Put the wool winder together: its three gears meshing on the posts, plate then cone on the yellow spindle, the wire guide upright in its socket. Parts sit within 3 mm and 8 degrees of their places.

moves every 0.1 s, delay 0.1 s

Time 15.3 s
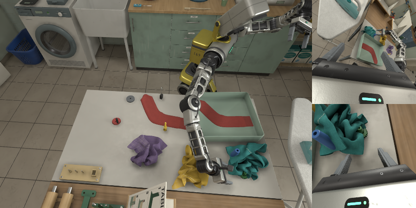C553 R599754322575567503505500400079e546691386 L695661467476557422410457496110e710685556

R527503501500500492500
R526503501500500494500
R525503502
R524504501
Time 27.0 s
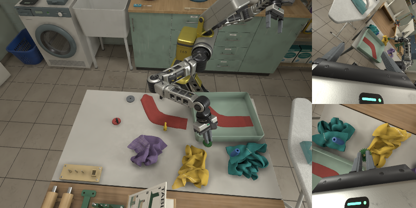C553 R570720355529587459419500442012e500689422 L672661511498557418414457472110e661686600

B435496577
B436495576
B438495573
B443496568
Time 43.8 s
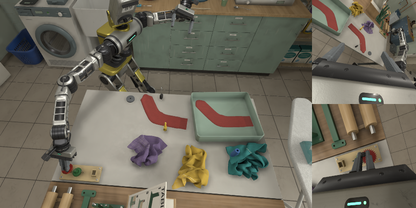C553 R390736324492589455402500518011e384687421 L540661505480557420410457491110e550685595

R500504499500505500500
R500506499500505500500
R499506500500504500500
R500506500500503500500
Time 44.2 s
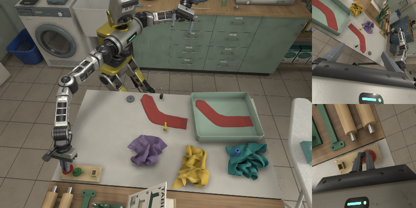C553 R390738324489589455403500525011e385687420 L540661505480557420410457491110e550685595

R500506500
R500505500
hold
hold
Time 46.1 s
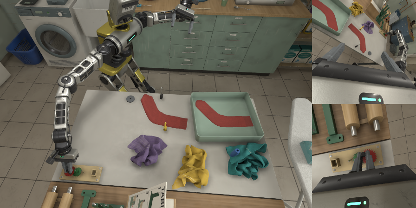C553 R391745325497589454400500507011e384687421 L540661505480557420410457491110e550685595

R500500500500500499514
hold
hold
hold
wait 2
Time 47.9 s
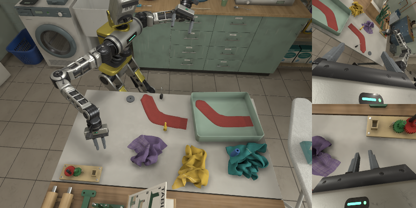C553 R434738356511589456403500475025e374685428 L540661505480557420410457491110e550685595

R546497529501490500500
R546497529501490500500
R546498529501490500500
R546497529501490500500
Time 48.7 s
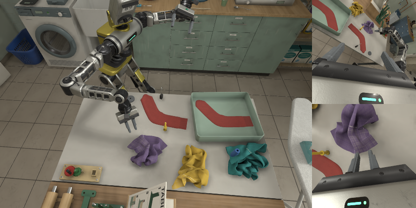C553 R474735381522590463414500448025e391688417 L540661505480557420410457491110e550685595

R545497529501490500500
R545497530500490500500
R546497530500490500500e538501490
R544497528501491500500e539498492
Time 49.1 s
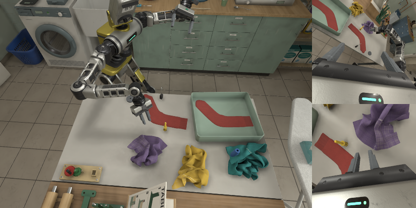C553 R494734394527590467423500436025e407690412 L540661505480557421410457491110e550685595

R536497523501492500500
R525498517500494500500
R513499509
hold
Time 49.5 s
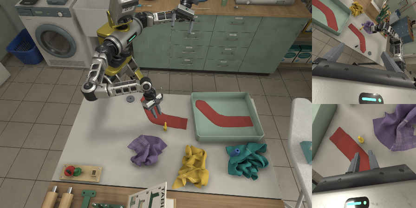C553 R505733402529591470429500430025e418689411 L540661505480557420410457491110e550685595

R500500500
hold
hold
R505508495500500500510
R511516489
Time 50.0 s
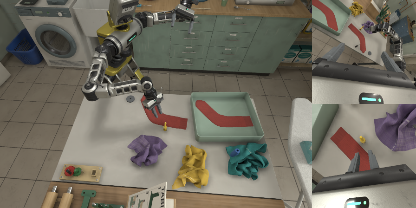C553 R506734401530591470429500430036e418690411 L540661505480557420410457491110e550685595

R515522486
R515524486
R513521487
R510517489
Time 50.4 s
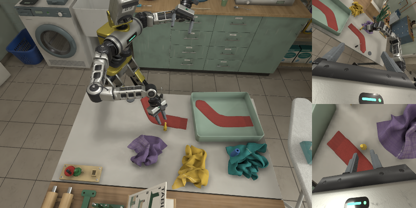C553 R512744395529591470429500430035e424693411 L540661505480557420410457491110e550685595

R509512492
R507510494
R504506497
hold
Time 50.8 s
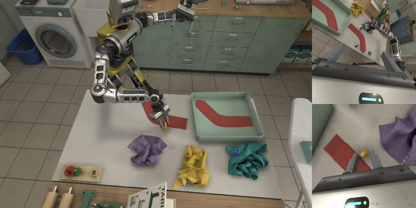C553 R515748392529591470429500430035e427695411 L540661505480557420410457491110e550685595

hold
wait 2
R500500499500500500465
hold
R500500500
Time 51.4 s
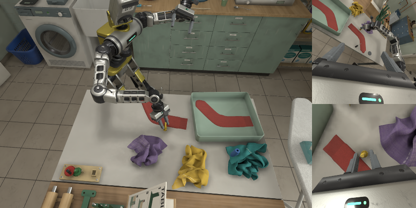C553 R515748392530591470429500430009e427695411 L540661505480557420410457491110e550685595

hold
R500493500
R500482500
R500468500
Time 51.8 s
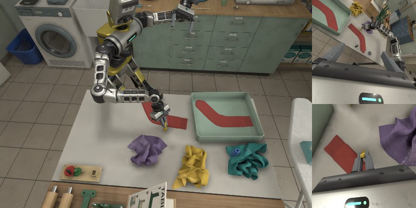C553 R515743392530591470429500430009e427694411 L540661505480557420410457491110e550685595

R499457499
R491455495500501500500
R479461487500504500500
R468474480500507500500
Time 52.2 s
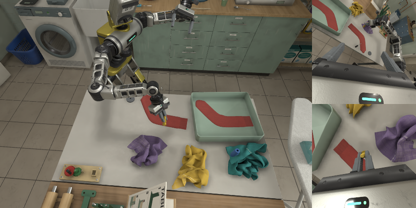C553 R509725389529590468426500433009e424689411 L540661505480557420410457491110e550686595

R460489475501510500500
R455498472500511500500
R454502472500511501500
R455503472500511501500
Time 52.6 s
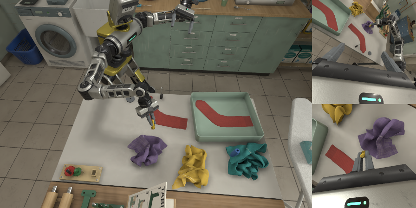C553 R492724378524591465417500444009e410688412 L540661505480557420410457491110e550686595

R455503473500511500500
R454502473500510500500
R454502472500510500500
R455502472500511500500
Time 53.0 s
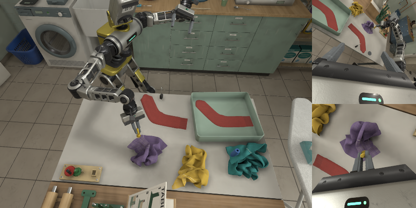C553 R472725366518591462410500457009e397688415 L540661505480557420410457491110e550686595

R455503472500511500500
R455503473500510501500
R454502473500510501500
R454502472499510500500
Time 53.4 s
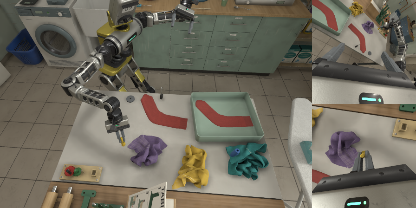C553 R450727353511591460404500474009e389687419 L540661505480557420410457491110e550686595

R455502472499511500500
R455502473500511500500
R455502473500510500500
R454502473500510500500
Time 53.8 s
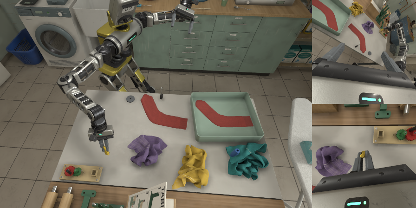C553 R433728343506591459401500487009e384686421 L540661505480557420410457491110e550686595

R454502473499511501500
R455502473499511501500
R455502473499510500500
R461505477500509500500
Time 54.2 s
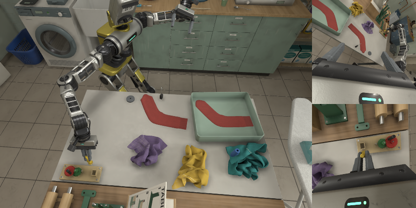C553 R413729331499591458400500503009e385686420 L540661505480557420410457491110e550686595

R474509484500506501500
R487512492499503501500
R495512497
R499508500
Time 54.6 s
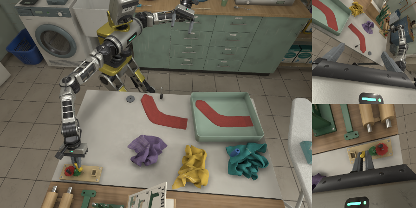C553 R405733327496590458400500509009e387687419 L540661505480557420410457491110e550686595

hold
R501501500
hold
hold
hold
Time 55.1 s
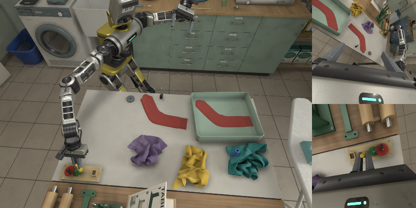C553 R405734327496591458400500509009e387687419 L540661505480557420410457491110e550685595

hold
hold
R501499500
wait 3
R500505500
R499509500
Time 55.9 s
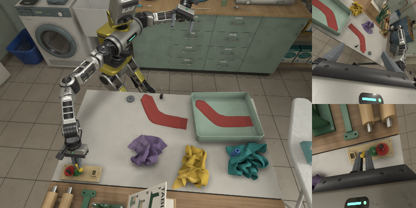C553 R406734326496590458400500509009e388687419 L540661505480557420410457491110e550685595

R499510500
R499509500
hold
R500502500
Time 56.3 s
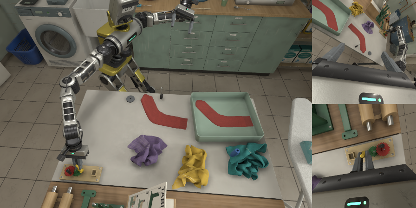C553 R405738327496591458400500509009e387687419 L540661505480557420410457491110e550685595

hold
hold
R501508500
R501515500501499499500
R501512500501494500500
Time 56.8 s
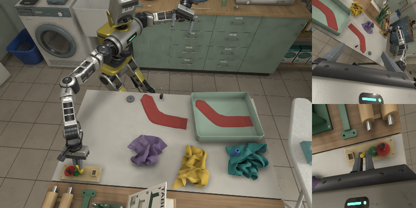C553 R405741327496591458400500509009e388688419 L540661505480557420410457491110e550685595

R501505500500489500500
R501501500500484500500
R501501500500482500500
R501501500500483500500
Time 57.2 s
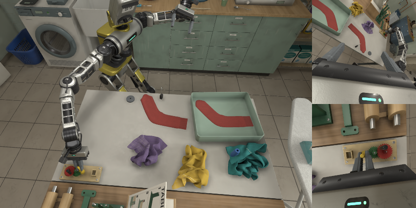C553 R405743327505591458401500487009e387687420 L540661505480557420410457491110e550685595

R501501500500485499500
R500503500500490499500
R501505500500495500500
R501504500
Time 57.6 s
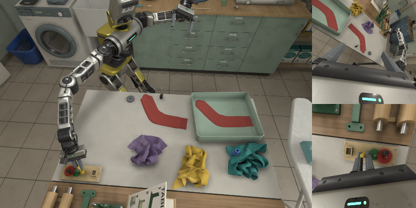C553 R405744327512591460404500472009e387688420 L540661505480557420410457491110e550686595

hold
hold
R500500500500500500517
hold
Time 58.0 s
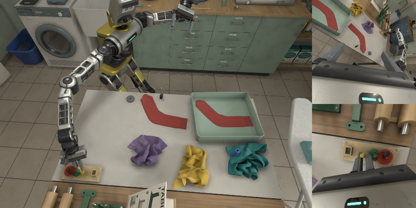C553 R406745327512591460404500471026e387688420 L540661505480557420410457491110e550685595

R500500500
hold
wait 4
R499500500
hold
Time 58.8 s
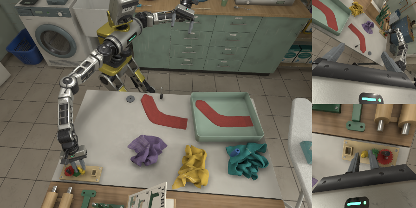C553 R405745327512591460404500471026e387688420 L540661505480557420410457491110e550685595

hold
hold
R498494507
R496486516
R498478525
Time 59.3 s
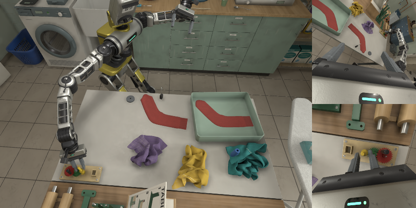C553 R404742330512591460404499471026e382686422 L540661505480557421410457491110e550685595

R503474531
R507472534e472491523
R507473534e477491521
R506478527e483494517
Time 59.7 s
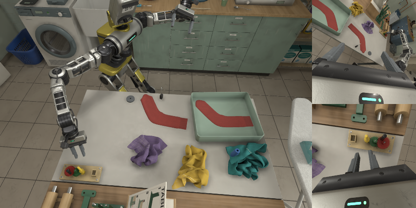C553 R406730344511590459404499471026e370681432 L540661505480557420410457491110e550686595

R505485519e490495511
R503493510
R501498504
hold
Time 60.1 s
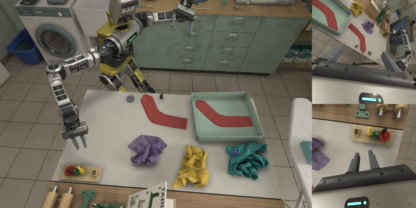C553 R408726349512591459404499471026e367679435 L540661505480557420410457491110e550686595

hold
hold
B492500495
B477500486
B461501477
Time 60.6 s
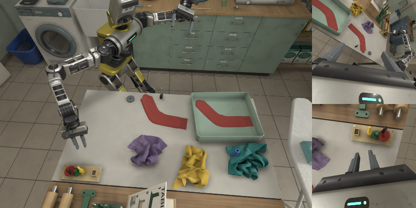C553 R404726350511591460404499472026e362679438 L538662505479557421410456492110e547686595

R496499501 B450501471
B445502468
B446502469
R500500500 L500500500 B453501473
